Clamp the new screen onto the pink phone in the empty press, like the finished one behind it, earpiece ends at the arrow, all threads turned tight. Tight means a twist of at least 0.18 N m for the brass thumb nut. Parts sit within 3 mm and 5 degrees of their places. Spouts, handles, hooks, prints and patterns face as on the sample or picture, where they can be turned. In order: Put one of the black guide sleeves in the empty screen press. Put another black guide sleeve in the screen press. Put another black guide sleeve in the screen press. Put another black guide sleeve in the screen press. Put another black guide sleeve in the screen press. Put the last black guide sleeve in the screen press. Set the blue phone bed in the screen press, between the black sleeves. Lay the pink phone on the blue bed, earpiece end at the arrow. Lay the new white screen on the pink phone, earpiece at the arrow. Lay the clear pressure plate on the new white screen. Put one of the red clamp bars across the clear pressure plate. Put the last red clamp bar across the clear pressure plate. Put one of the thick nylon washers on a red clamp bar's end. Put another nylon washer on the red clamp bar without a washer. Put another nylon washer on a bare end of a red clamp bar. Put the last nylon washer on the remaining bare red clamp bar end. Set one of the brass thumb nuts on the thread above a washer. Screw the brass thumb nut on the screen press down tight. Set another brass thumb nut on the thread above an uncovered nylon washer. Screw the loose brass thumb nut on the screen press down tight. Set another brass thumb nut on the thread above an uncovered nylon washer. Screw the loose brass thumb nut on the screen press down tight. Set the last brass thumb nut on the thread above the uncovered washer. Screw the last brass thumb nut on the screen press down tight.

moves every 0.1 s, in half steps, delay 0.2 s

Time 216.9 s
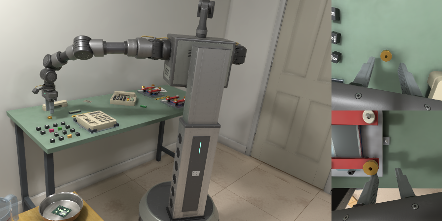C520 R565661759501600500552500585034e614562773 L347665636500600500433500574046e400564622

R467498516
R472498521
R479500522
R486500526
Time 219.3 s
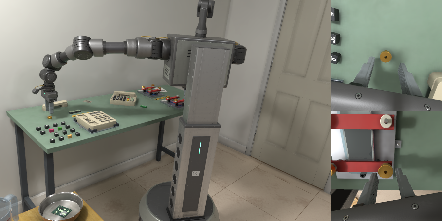C520 R558661757500600500552500585034e608562772 L347665636500600500433500574046e400564622

hold
hold
R500500500500474500504
R500500500500452500483
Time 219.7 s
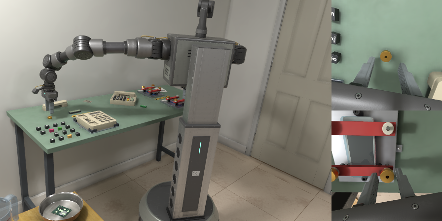C520 R558661758500600500552500585034e608562772 L347665636500600500433500574046e400564622

R500500500500458500500
hold
hold
hold
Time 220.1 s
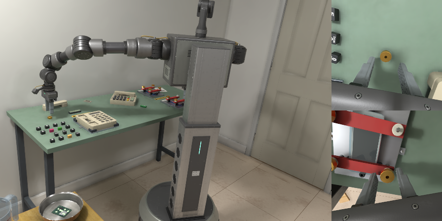C520 R558661758500600500531500595025e608561772 L347665636500600500433500574046e400564622

hold
R500498498500506500500
R500498498500538500500
R500498498500574500500e506510501
R500498498500594500500
